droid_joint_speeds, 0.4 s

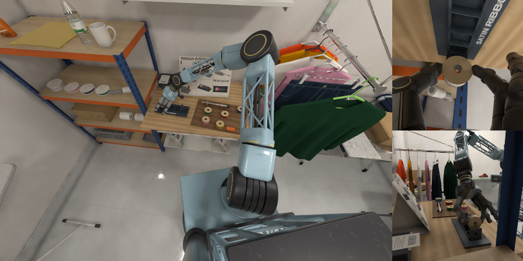R joints 23 61 53 98 -39 20 -126, 798 306 86, 22 54 -81, -95 30 -6, 51, tips 0 -39 175, 30 97 176, 0 36 177, -30 97 176. Torso joints 508. Base. Camera 9 191 846, 53 -10 -84, -18 -98 0

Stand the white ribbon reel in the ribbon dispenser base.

[-0.06, 0.06, -0.10, -0.02, -0.05, -0.09, 0.02, 0.76, 0.000, -0.013, 0.005, 0.000, 0.000, 0.000, 0.000, 0.018, 0.010, 0.000, 0.000, 0.000, 0.000, 0.000, 0.000, 0.000]
